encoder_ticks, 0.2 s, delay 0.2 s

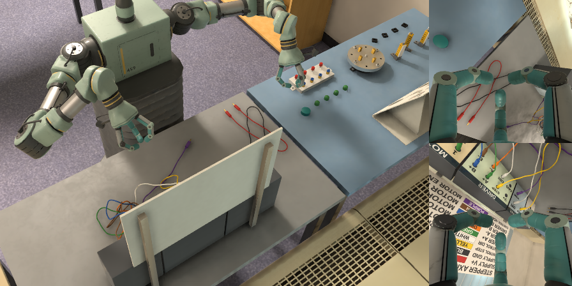R joints 85 48 -46 132 123 -129 11, 481 -197 1178, 62 20 -76, -33 94 -3, 27, tips 0 -22 132, 19 11 133, -18 11 132. L joints 62 81 -42 113 110 -93 -131, 491 448 1088, 55 -8 -83, 82 -12 56, 26, tips 0 21 133, 18 -10 133, -18 -11 133. Torso joints 381. Base. Camera 1300 -538 2317, -49 37 -79, 57 82 3
3011,2594,1526,3545,3449,577,2170,27,0,-22,132,19,11,133,-18,11,132,2750,2971,1570,3333,3294,984,562,26,0,21,133,18,-10,133,-18,-11,133,381,0,0,2048

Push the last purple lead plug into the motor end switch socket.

3126,2572,1446,3529,3527,646,2409,27,0,-22,132,19,10,133,-18,11,132,2750,2971,1570,3333,3294,984,562,26,0,21,132,18,-10,133,-18,-11,133,381,0,0,2048
